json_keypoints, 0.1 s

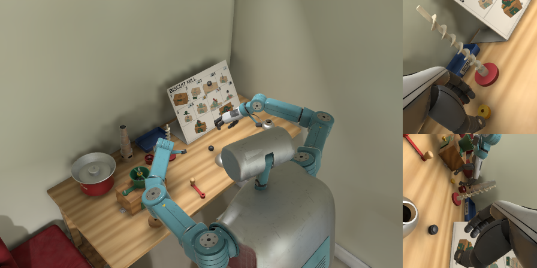R 593 -371 142, 42 -11 -90, 51 85 13, 36, tips 15 21 124, 21 72 125, 4 73 125. L 689 -57 48, 0 0 -100, -91 41 1, 37, tips 15 -21 124, 21 -73 125, 4 -73 126. Base. Camera -279 704 1290, 52 -55 -66, -71 -70 2
{"right": {"points": [543.2, -356.9, 250.2, 578.7, -394.4, 138.3, 607.6, -346.8, 145.6], "thumb": [15.4, 21.3, 124.1], "index": [21.1, 72.4, 125.3], "middle": [3.9, 72.5, 124.9]}, "left": {"points": [689.6, -57.3, 167.9, 663.1, -45.2, 48.0, 715.1, -68.5, 47.7], "thumb": [14.9, -20.8, 124.4], "index": [20.8, -72.6, 125.1], "middle": [4.2, -73.0, 125.6]}, "base": [0.0, 0.0, 0.000]}

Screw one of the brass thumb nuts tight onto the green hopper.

{"right": {"points": [543.4, -356.9, 250.4, 579.0, -394.4, 138.5, 607.8, -346.9, 145.8], "thumb": [15.5, 21.2, 124.0], "index": [21.2, 72.1, 124.8], "middle": [4.2, 72.3, 125.2]}, "left": {"points": [689.0, -60.2, 146.8, 662.3, -48.2, 26.9, 714.6, -71.6, 26.7], "thumb": [15.1, -20.6, 124.4], "index": [20.8, -72.3, 125.1], "middle": [4.3, -73.1, 125.5]}}
